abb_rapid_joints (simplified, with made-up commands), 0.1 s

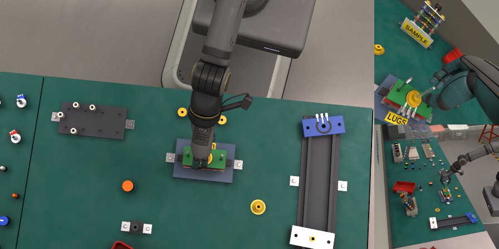R joints -30 2 -31 114 8 26 -5, 507 23 123, 3 6 -100, 100 -1 3, 20, tips 13 23 104, 18 56 106, 3 55 105. Torso joints 429. Base. Camera 703 50 1344, -20 -6 -98, -27 96 -1
MoveAbsJ [-30.2,1.8,-30.8,114.1,8.3,25.9,-4.9], v10, fine, tool0;
g_MoveTo 19.5;
Set_thumb [12.8,23.3,104.4];
Set_index [18.2,55.9,105.8];
Set_middle [3.3,54.8,104.8];
Set_torso [428.9];
Set_base [0.0,0.0,0.0];

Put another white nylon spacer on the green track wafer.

MoveAbsJ [-25.4,-0.5,-35.7,111.7,20.3,32.7,-25.7], v300, fine, tool0;
g_MoveTo 20.0;
Set_thumb [12.6,23.4,104.4];
Set_index [18.2,56.8,105.8];
Set_middle [3.3,55.7,105.4];
